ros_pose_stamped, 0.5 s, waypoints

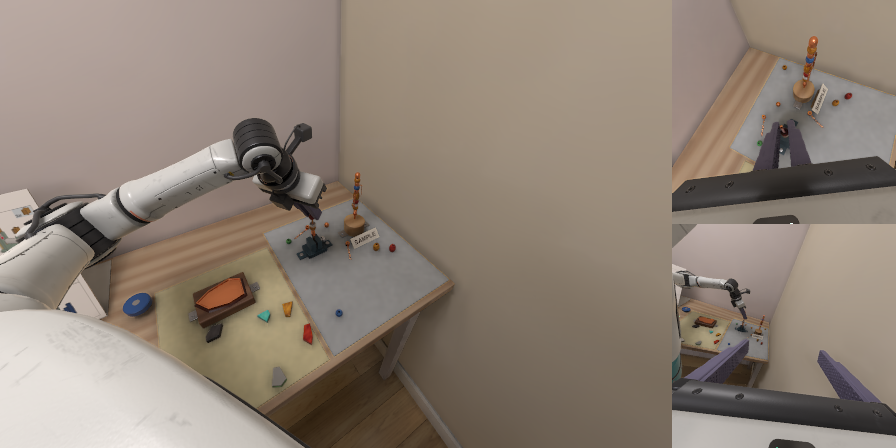R 279 -334 488, 67 66 -34, 74 -62 26, 128. L 524 302 135, 50 1 -86, 3 -100 0, 15. Base. Head 28 43. Camera 144 39 519, 65 34 -68, 46 -89 0
right_pose: {position: {x: 0.2787, y: -0.3345, z: 0.4881}, orientation: {x: -0.707, y: -0.415, z: -0.556, w: 0.140}}
right_gripper: {position: 0.1280}
left_pose: {position: {x: 0.5240, y: 0.3023, z: 0.1348}, orientation: {x: -0.965, y: -0.014, z: -0.261, w: 0.004}}
left_gripper: {position: 0.0147}
base: {forward: 0.0000, left: 0.0000, turn_left: 0.000}
head: {pan: 0.482, tilt: 0.744}

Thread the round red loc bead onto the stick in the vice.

left_pose: {position: {x: 0.5242, y: 0.3023, z: 0.1199}, orientation: {x: -0.965, y: -0.014, z: -0.261, w: 0.004}}
left_gripper: {position: 0.0287}
